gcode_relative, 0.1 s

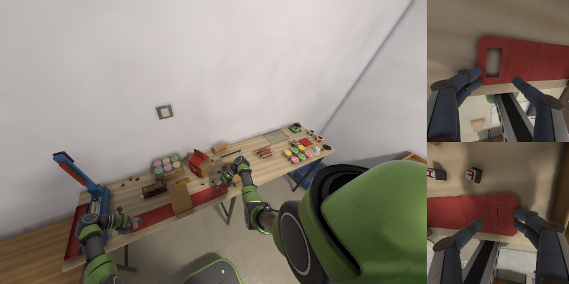R 528 -282 854, 0 24 -97, 0 -97 -24, 53, tips 0 -34 146, 12 36 147, -12 36 147. L 506 284 853, 0 -24 -97, 0 -97 24, 53, tips 0 35 146, 12 -36 147, -12 -36 147. Base. Camera 110 -32 1762, 65 -28 -70, -39 -92 0

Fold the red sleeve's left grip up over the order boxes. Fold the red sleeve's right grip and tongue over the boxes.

T1 G91 G1 X-0.3 Y2.3 Z5.0 A0.0 B0.0 C0.0 S38.4
T1 M100 (middle) 0.0 -1.4 -0.7
T2 G91 G1 X0.1 Y-2.3 Z4.9 A0.0 B0.0 C0.0 S38.6
